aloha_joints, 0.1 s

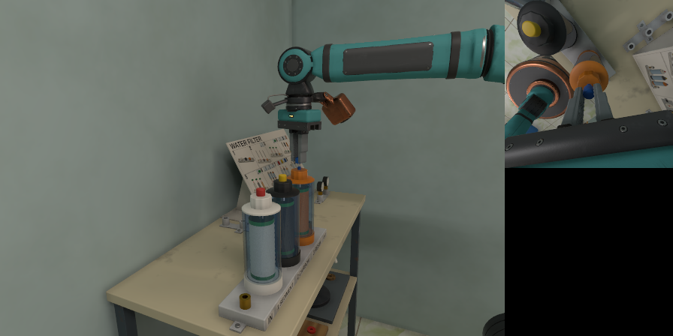R joints -15 -8 98 0 90 120, 559 135 255, 0 0 -100, 97 -25 0, 17. Camera 119 827 421, 64 -74 -23, -76 -65 -3
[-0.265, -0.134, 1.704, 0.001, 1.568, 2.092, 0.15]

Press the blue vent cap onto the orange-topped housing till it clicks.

[-0.263, -0.135, 1.705, 0.001, 1.568, 2.090, 0.00]
